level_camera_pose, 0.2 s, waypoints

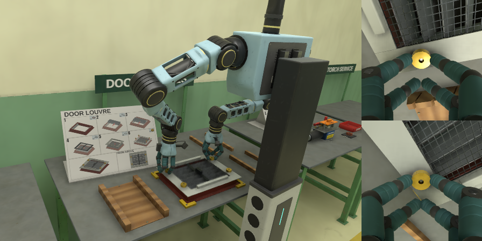R 205 627 1218, 0 100 8, -100 0 -7, 19, tips 18 -18 131, 19 17 131, -19 5 127, -19 -8 127. L -18 626 1048, -7 100 -3, 37 0 -93, 19, tips 19 17 131, 19 -19 132, -19 -9 128, -19 7 128. Base. Camera 685, 3 35 94, 100 -9 0
R551657554500600508400500493019t500500500i500500500m500500500r500500500 L495656512493600497537500407019t500500500i500500500m500500500r500500500 B500500500

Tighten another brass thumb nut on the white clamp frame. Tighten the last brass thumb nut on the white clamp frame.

R554657554505600507414501551004t500510497i500484494m500497499r500503499 L496656515492600502469500405005t500494498i500510497m500498501r500502501
